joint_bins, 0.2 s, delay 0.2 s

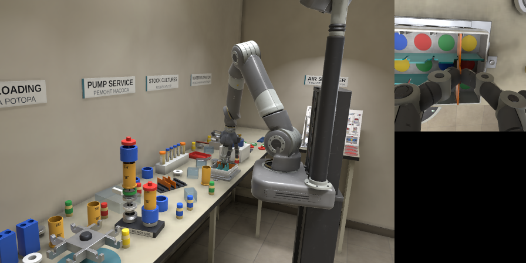R joints 25 27 -36 122 22 35 12, 326 -405 73, 7 -13 -99, -24 -96 11, 0, tips 0 -11 175, 30 95 176, 0 8 177, -30 95 176. Torso joints 696. Base. Camera 139 1222 595, 21 -95 -22, -97 -22 3

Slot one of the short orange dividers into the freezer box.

128 128 128 128 128 128 128 0 128 120 132 128 128 128 128 142 135 128 128 128 128 128 128 128
